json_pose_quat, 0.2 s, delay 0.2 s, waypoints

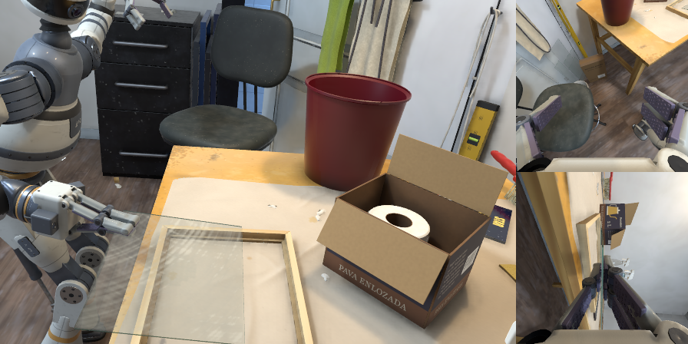R 329 -515 49, 97 -21 -8, 8 -2 100, 2. L 260 257 270, 62 -28 -73, -54 -83 -14, 120. Camera 484 -1117 465, 8 89 -44, 99 -5 9
{"right": {"position": [0.329, -0.515, 0.049], "rotation": [0.527, 0.573, 0.462, 0.424], "gripper": 0.002}, "left": {"position": [0.260, 0.257, 0.270], "rotation": [0.040, 0.884, -0.288, 0.365], "gripper": 0.120}}

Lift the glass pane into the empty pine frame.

{"right": {"position": [0.329, -0.517, 0.039], "rotation": [0.526, 0.571, 0.464, 0.427], "gripper": 0.000}}
